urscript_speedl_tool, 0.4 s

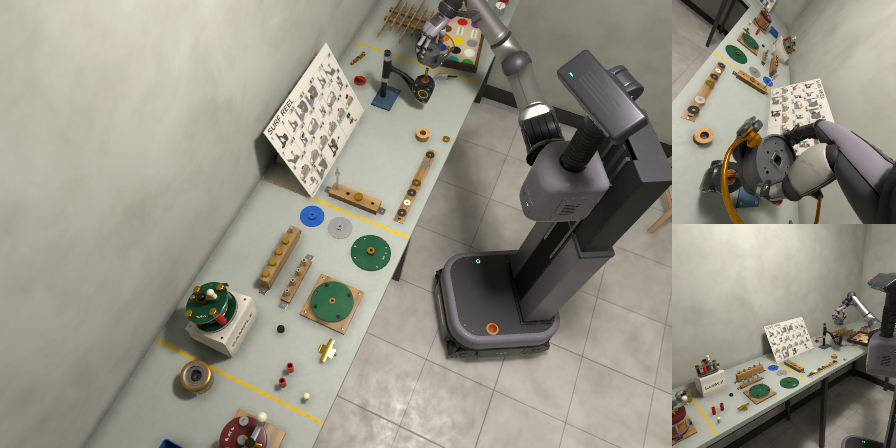R 305 1225 1347, 0 100 0, -84 0 -55, 61, tips 12 4 105, 20 79 107, 5 78 105, -8 36 47. Base. Camera 1515, 0 87 50, 100 0 0

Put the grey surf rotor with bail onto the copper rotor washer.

speedl(in_tool([0.000, 0.000, 0.000, 0.00, 0.00, 0.00]), a=5)
rq_move(109)
set_thumb([0.004, -0.002, 0.000])
set_index([0.000, 0.000, 0.000])
set_middle([-0.001, -0.003, 0.001])
set_ring([0.000, 0.000, 0.000])
set_base([0.000, 0.000, 0.000])
